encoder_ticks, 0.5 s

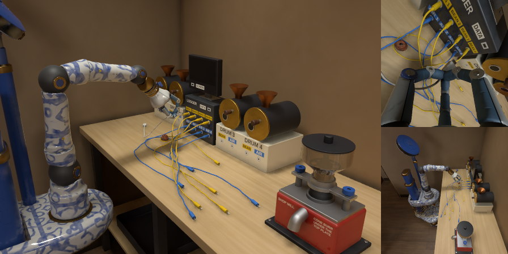R joints -39 -7 -31 107 -17 40 85, 547 19 156, 65 -4 -76, 26 -93 27, 1, tips 0 -10 133, 5 2 131, -7 6 134. Torso joints 277. Base. Camera -171 -1165 599, 52 78 -34, 83 -56 -1
1602,1971,1697,3267,1859,2502,3020,1,0,-10,133,5,2,131,-7,6,134,277,0,0,2048

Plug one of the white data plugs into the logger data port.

1665,2115,1578,3128,2189,2503,2665,0,0,0,126,-5,-3,123,7,-4,122,277,0,0,2048
